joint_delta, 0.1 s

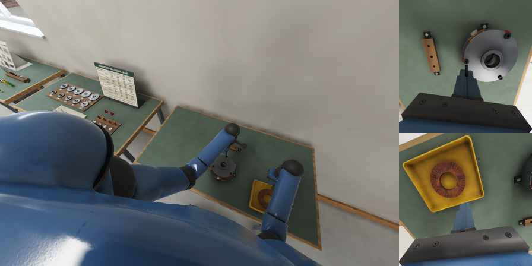R joints 7 3 103 0 -106 0, 449 -258 977, 0 0 -100, 11 99 0, 0. L joints -22 20 85 0 -105 98, 520 37 1003, 0 0 -100, -97 24 0, 6. Torso joints 844. Base. Camera 96 29 1759, 53 23 -82, 40 -92 0

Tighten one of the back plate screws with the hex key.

R500500501500500500500 L499501499500501476495 B500500500
